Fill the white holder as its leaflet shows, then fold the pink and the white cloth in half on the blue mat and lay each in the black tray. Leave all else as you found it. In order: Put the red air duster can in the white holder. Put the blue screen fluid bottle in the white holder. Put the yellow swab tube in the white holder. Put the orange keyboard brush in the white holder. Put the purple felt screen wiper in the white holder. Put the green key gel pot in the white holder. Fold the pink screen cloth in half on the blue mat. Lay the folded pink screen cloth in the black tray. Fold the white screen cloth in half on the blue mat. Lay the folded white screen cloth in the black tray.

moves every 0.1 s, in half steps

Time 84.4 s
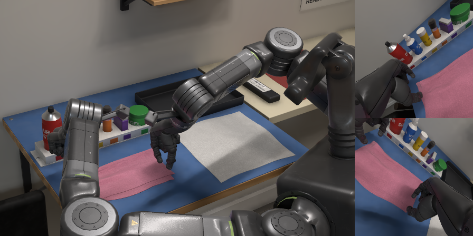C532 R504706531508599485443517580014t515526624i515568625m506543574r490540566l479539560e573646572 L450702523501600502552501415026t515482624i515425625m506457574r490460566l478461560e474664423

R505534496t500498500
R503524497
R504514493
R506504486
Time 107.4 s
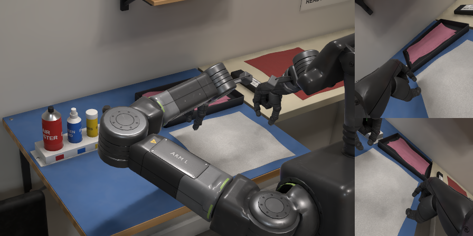C532 R572700582498600499444500583021t515521624i515572625m507544574r490540566l479539559e665647577 L522698566498600507550507413009t515470625i515437626m506456574r490460566l479461559e482655482

L536508429488500493500
L528504446492500494500
L516502468495500497500
hold
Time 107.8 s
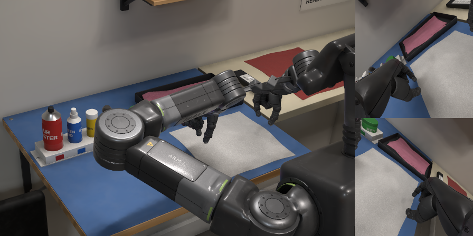C532 R572700582498600499444500583021t515521624i515572625m507544574r490540566l479539559e664647577 L528700555501600502550501413009t515470625i515437626m506456574r490460566l479461559e480654479

hold
hold
R499506498t500494500i500507500 L499506498t500504500i500495500
R500514500t500488500i500512500 L499514498t500510500i500490500
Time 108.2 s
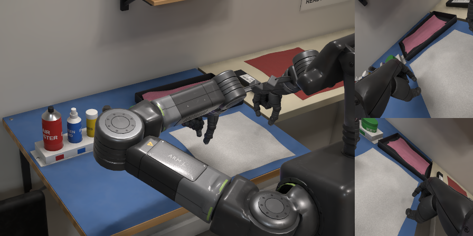C532 R571700582498600499444500583023t515520624i515573625m507544574r490540566l479539559e664647577 L528700555501600501550500413010t515471625i515436626m506456574r490460566l479461559e480654479

R498522501t500488500i500512500 L499522498t500514500i500485500
R498524501 L498524501t500517500i500483500
R498528499 L498528501
R500528500 L498528501t500508499
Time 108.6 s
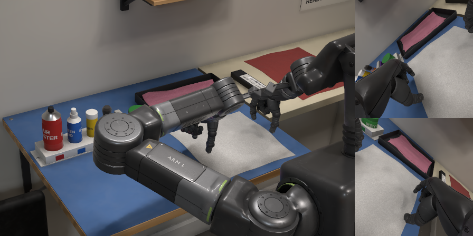C532 R571706583498600499444500583041t515509624i515585625m507544574r490540566l479539559e664649578 L527705555501600501550500413037t515489625i515417626m506456574r490460566l479461559e480657480

R500526500 L500526500500500500500i500498500
R500522500 L499520498
R499516498 L499516498
R499512498 L499514498
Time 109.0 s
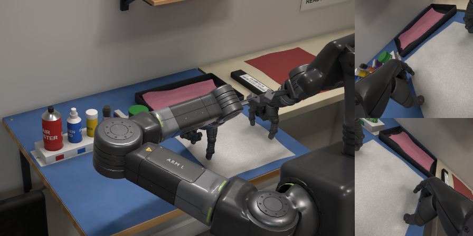C532 R571710583498600499444500583041t515508624i515585625m507544574r490540566l479539559e663652579 L527710556501600501550500413041t515492624i515415626m506456574r490460566l479461559e480660480

R499510496 L501512498
R499508498 L501508498
R499504498
L499500498
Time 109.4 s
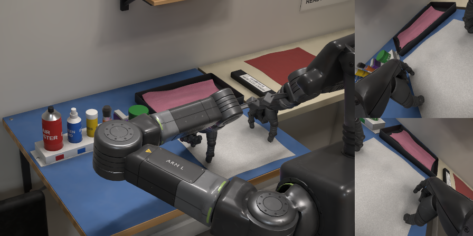C532 R571712583498600499444500583041t515508624i515585625m507544574r490540566l479539559e663653579 L527712556501600501550500413041t515492624i515415626m506456574r490460566l479461559e480661480

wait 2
R501500498t500506500i500494500 L501500498t500494500i500504500
R503500497 L501500496
hold
R501500498t500505500i500495500 Lt500496500i500504500
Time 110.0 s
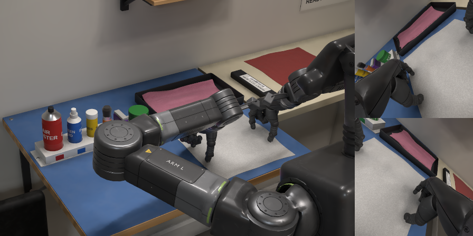C532 R571712582498600499444500583037t515510624i515581625m507544574r490540566l479539559e663653579 L527712555501600501550500413037t515488624i515416626m506456574r490460566l479461559e479661480

Ri500495500 L501500498t500496500i500504500
Rt500505500i500495500 Li499500500
Ri500495500 Lt500496500i500499500
R501500498t500505500i500495500 Lt500496500
Ri500495500
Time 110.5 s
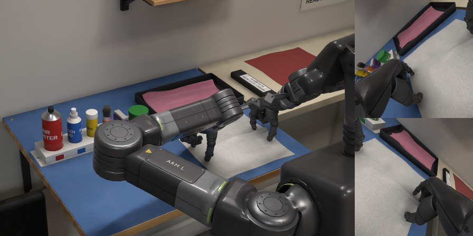C532 R571712582498600499444500583031t515514624i515577625m507544574r490540566l479539559e663653579 L527712555501600501550500413033t515484624i515415626m506456574r490460566l479461559e480661480

Rt500505500i500495500 Lt500496500
Ri500495500 L499500498
Rt500505500i500494500
Ri500494500 Lt500496500
Rt500505500i500493500 L499500498
Ri500492499
